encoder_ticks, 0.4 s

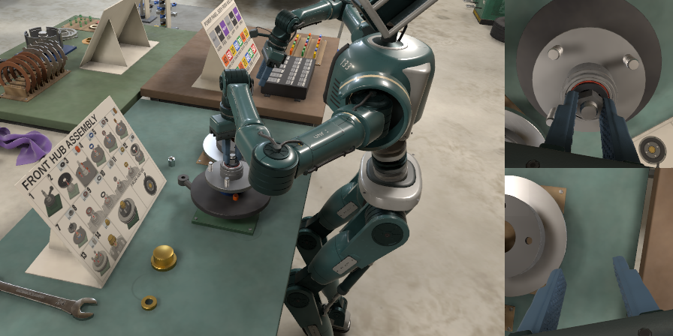R joints 110 72 -105 132 -95 74 41, 393 -246 195, 31 12 -94, 35 -94 0, 48. L joints 86 60 -79 125 -87 97 -163, 366 227 182, 0 0 -100, 74 67 0, 23. Torso joints 405. Base. Camera 126 1195 845, 15 -81 -57, -97 -23 6
3302,2871,851,3554,964,2886,2511,48,3024,2730,1149,3469,1054,3156,198,23,405,0,0,2048

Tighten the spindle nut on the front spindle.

3302,2871,852,3554,965,2887,2511,48,3024,2730,1150,3469,1054,3156,187,34,405,0,0,2048
